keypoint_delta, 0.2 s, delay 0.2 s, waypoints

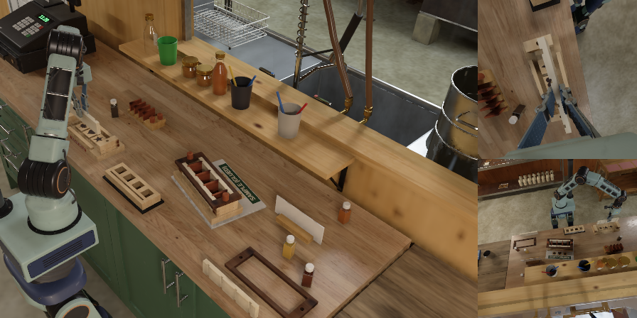R -545 1045 1614, 1 100 0, -73 0 -68, 13. Base. Camera 2103, 3 61 79, 100 -4 0

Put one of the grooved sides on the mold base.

R490515495490500491509500509 B500500500
